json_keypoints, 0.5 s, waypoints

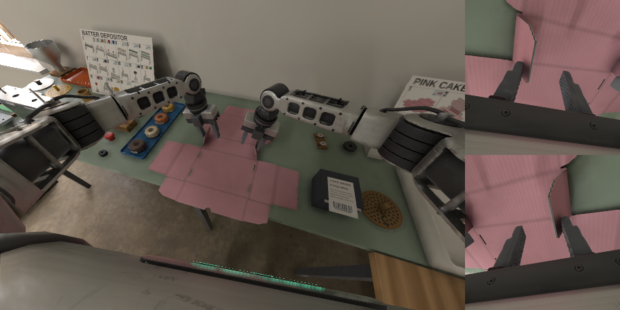R 506 2 79, 2 22 -98, -13 -97 -22, 52. L 528 164 80, -3 -21 -98, -13 -97 22, 53. Base. Head 9 54. Camera 112 12 535, 58 9 -81, 15 -99 0
{"right": {"points": [503.1, -23.6, 195.7, 510.7, 37.2, 86.4, 501.2, -32.7, 70.7]}, "left": {"points": [531.3, 190.2, 196.7, 522.9, 129.3, 87.5, 532.2, 199.6, 71.7]}, "base": [0.0, 0.0, 0.000], "head": [0.155, 0.939]}

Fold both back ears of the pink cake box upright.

{"right": {"points": [503.7, -17.5, 147.9, 512.7, 52.6, 48.0, 506.7, 8.8, 28.4]}, "left": {"points": [529.5, 183.5, 148.7, 520.1, 113.7, 48.7, 526.1, 157.0, 29.3]}}
